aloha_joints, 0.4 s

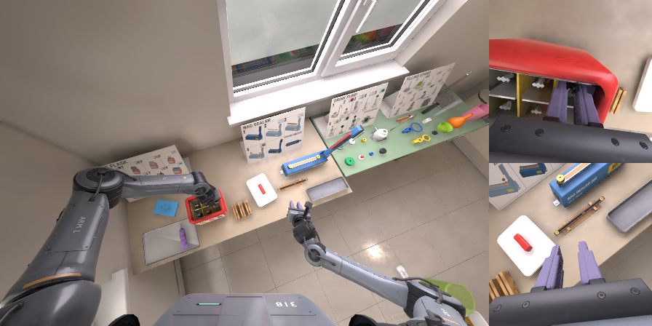R joints -7 47 -65 105 42 -45 -131, 323 -260 208, 63 -11 -77, -17 -99 0, 26. L joints 62 28 -120 89 -45 -27 -13, 357 170 176, 5 2 -100, 33 -94 0, 15. Torso joints 687. Base. Head 0 69. Camera 216 0 1074, 36 0 -93, 0 -100 0
[1.086, 0.490, -2.099, 1.553, -0.780, -0.466, -0.226, 0.16, -0.119, 0.818, -1.134, 1.832, 0.729, -0.790, -2.280, 0.28, 0.687, 0.000, 0.000, 0.000, 0.001, 1.199]

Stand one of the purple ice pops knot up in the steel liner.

[1.067, 0.477, -2.103, 1.518, -0.757, -0.461, -0.244, 0.13, -0.119, 0.818, -1.134, 1.833, 0.729, -0.790, -2.280, 0.28, 0.687, 0.000, 0.000, 0.000, 0.002, 1.199]
